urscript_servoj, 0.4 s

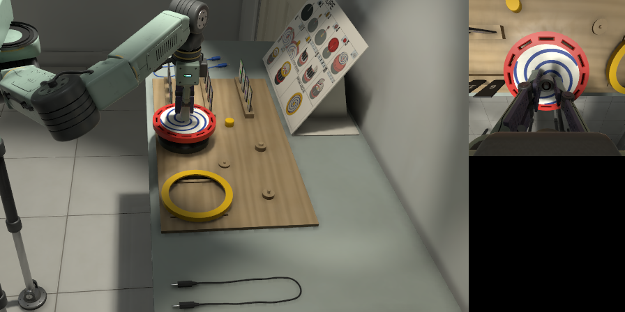R joints 69 107 -72 118 -66 97 -126, 616 -37 97, 0 0 -100, 0 -100 0, 22. Torso joints 589. Base. Camera 510 -1135 826, 17 77 -61, 99 -15 9
servoj([1.1988, 1.8659, -1.2496, 2.0679, -1.1572, 1.6973, -2.1928])
rq_move(209)
set_torso([0.589])
set_base([0.000, 0.000, 0.0000])

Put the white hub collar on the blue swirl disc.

servoj([1.1997, 1.8559, -1.2636, 2.0793, -1.1719, 1.6866, -2.1893])
rq_move(227)
